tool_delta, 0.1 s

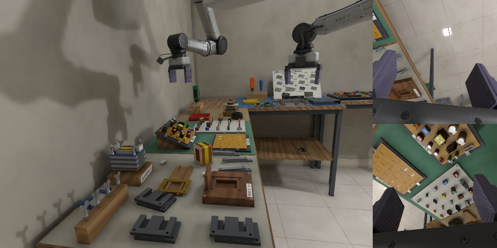R -33 64 1107, 0 100 0, -71 0 71, 94. L 446 88 897, 0 100 0, 78 0 -63, 94. Base. Camera 379, -2 25 97, 100 7 0

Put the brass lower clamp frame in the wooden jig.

R501500500500500500500 L499500500 B520513428
